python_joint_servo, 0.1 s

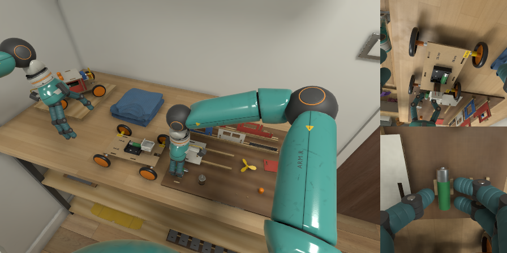R joints 135 53 -102 111 -76 68 96, 455 -63 29, 0 0 -100, -97 26 0, 20, tips 0 -19 145, 12 19 146, -12 19 146. L joints 135 86 -97 90 -53 82 25, 535 271 164, -3 -34 -94, 100 -8 0, 120, tips 0 69 145, 12 -68 147, -12 -67 147. Torso joints 355. Base. Camera 63 -92 621, 71 0 -71, 3 -100 3
right.servo_j([2.350, 0.928, -1.781, 1.944, -1.327, 1.191, 1.675])
right.gripper.move(0.020)
right.move_thumb(0.000, -0.019, 0.145)
right.move_index(0.012, 0.019, 0.146)
right.move_middle(-0.012, 0.019, 0.146)
left.servo_j([2.349, 1.497, -1.690, 1.569, -0.917, 1.439, 0.441])
left.gripper.move(0.120)
left.move_thumb(0.000, 0.069, 0.145)
left.move_index(0.012, -0.068, 0.147)
left.move_middle(-0.012, -0.067, 0.147)
torso.move(0.355)
base.move(0.000, 0.000, 0.000)

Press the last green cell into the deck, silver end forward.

right.servo_j([2.343, 0.925, -1.784, 1.945, -1.337, 1.185, 1.679])
right.gripper.move(0.022)
right.move_thumb(0.000, -0.021, 0.145)
right.move_index(0.012, 0.019, 0.147)
right.move_middle(-0.012, 0.019, 0.147)
left.move_middle(-0.012, -0.068, 0.147)
